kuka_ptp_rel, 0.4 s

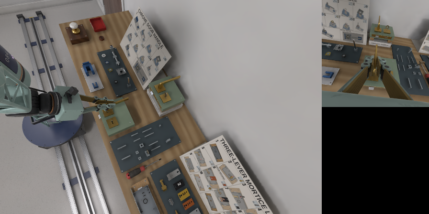R joints 63 63 143 133 65 -26, 484 -398 146, 76 -3 -65, -2 -100 2, 10. Torso joints 337. Base. Camera 471 -761 891, 30 29 -91, 87 -46 14

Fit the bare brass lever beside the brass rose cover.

PTP_REL {A1 0.00, A2 1.50, A3 -0.77, A4 0.21, A5 0.43, A6 -0.59}
GRIP(26.0)
